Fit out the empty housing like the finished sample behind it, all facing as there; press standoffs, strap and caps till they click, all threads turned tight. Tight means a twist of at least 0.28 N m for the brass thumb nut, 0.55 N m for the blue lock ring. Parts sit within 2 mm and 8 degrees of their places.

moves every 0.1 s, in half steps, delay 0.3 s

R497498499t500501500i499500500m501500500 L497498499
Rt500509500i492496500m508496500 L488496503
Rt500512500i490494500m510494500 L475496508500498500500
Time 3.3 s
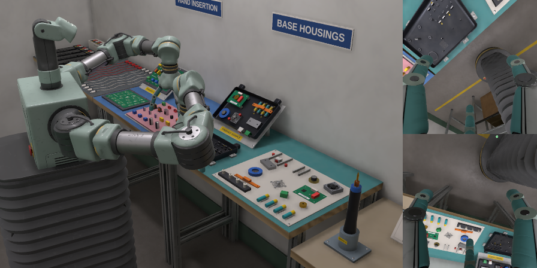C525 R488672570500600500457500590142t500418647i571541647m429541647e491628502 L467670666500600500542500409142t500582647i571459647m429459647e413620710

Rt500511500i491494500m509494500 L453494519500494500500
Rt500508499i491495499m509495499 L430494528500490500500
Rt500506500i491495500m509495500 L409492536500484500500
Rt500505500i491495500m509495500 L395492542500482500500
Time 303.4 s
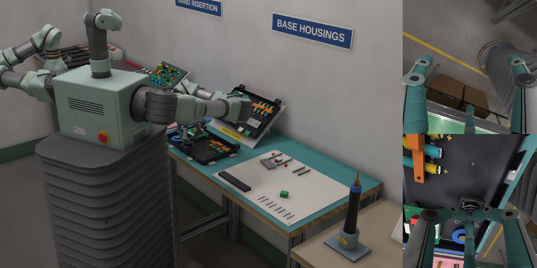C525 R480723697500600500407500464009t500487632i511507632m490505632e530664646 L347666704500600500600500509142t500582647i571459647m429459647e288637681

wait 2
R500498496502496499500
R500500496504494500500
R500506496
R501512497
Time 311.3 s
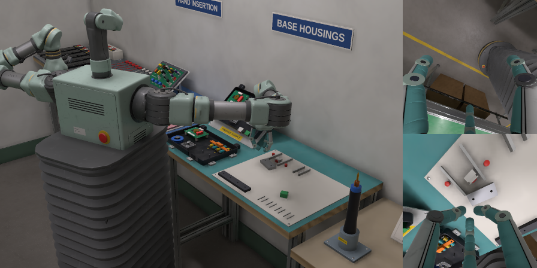C525 R560713660499600500447500415018t500483647i515509646m485508647e556644590 L347666704500600500600500509142t500582647i571459647m429459647e288637681

R560504471500490500500
R556510473500490500500
R547518477500490500500
R535526481500492500500
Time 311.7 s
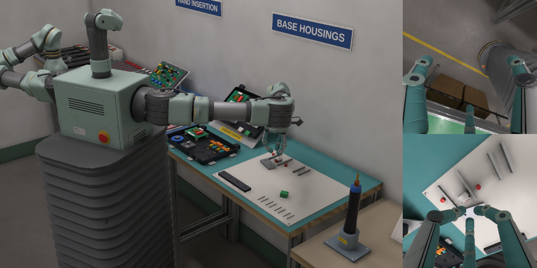C525 R573714654500600500454500411018t500483647i515509646m485508647e556644587 L347666704500600500600500509142t500582647i571459647m429459647e288637681

R521528488
R510528494499496498500
R503520498
R499516498
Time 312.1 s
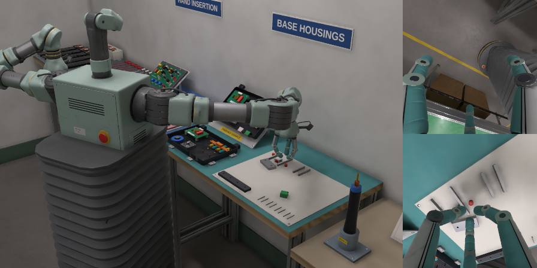C525 R579718651499600500458500409018t500483647i515509646m485508647e556645586 L347666704500600500600500509142t500582647i571459647m429459647e288637681

hold
hold
hold
hold
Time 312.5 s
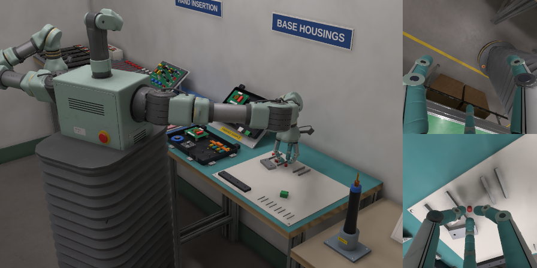C525 R580722651500600499459499409018t500483647i515509646m485508647e556647587 L347666704500600500600500509142t500582647i571459647m429459647e288637681

hold
hold
R498498501
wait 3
R498506497
R496514498502500499500
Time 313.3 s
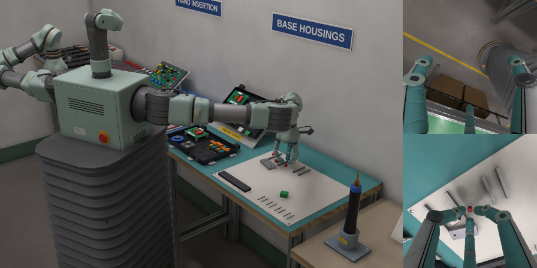C525 R579722652500600500459500409018t500483647i515509646m485508647e556647587 L347666704500600500600500509142t500582647i571459647m429459647e288637681

R496522498
R498522497
hold
R499504498
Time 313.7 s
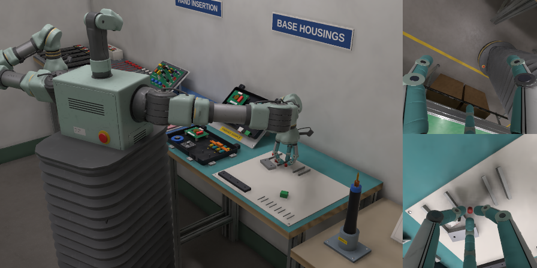C525 R579724651500600500459500409018t500483647i515509646m485508647e556648587 L347666704500600500600500509142t500582647i571459647m429459647e288637681

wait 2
Rt500505500i496498500m504497500
hold
Rt500505500i496498500m504497500
Rt500505500i496497500m505498500
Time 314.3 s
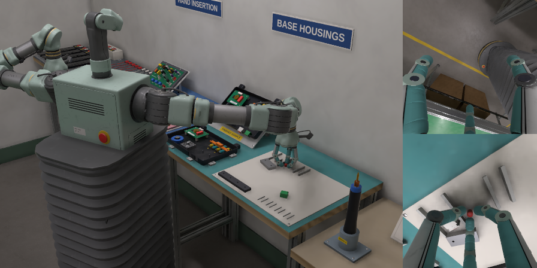C525 R579726651500600500459500409018t500483647i515509646m486508647e556649587 L347666704500600500600500509142t500582647i571459647m429459647e288637681

Rt500501499i498499499m502499499
Rt500504497i494496496m506497496
Rt500507496i490494494m510494494
Rt500509496i489494494m511494494
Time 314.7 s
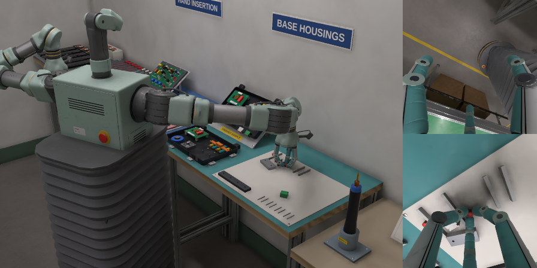C525 R579726652500600500459500409009t500488647i512507647m489506647e556649587 L347666704500600500600500509142t500582647i571459647m429459647e288637681

R499492498t500508496i490495494m510494494
R499480498
R496462500
R489444502
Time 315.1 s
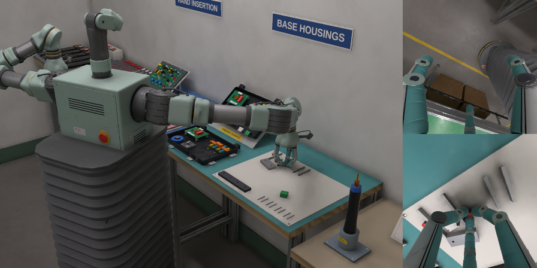C525 R579726651500600500459500409007t500489646i510506646m490506646e556649587 L347666704500600500600500509142t500582647i571459647m429459647e288637681

R468438512500502500500
R437444526500504500500
R405462541501506502500
R391480547501506502500
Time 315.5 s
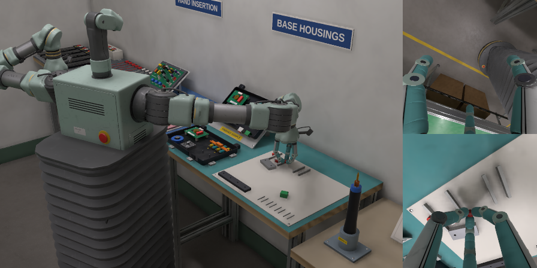C525 R577718652501600500459501409007t500489646i510506646m490506646e556645585 L347665704500600500600500509142t500582647i571459647m429459647e288637681

R384492548500508500500
R383498547500508500500
R383498549500508500500e495506561
R384498548499508503500e492508568
